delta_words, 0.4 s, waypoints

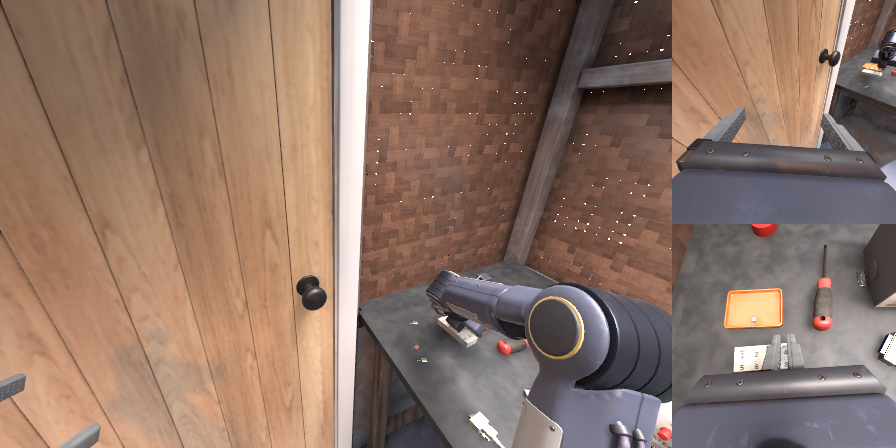R 372 527 526, 58 76 30, 47 0 -88, 9. L -316 298 173, 25 33 91, 93 20 -32, 110. Base. Camera 1379, 0 40 92, 100 0 0

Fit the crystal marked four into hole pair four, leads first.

R right 1 down 2 near 1 tipaway 0 close 9 L right 0 B500500500
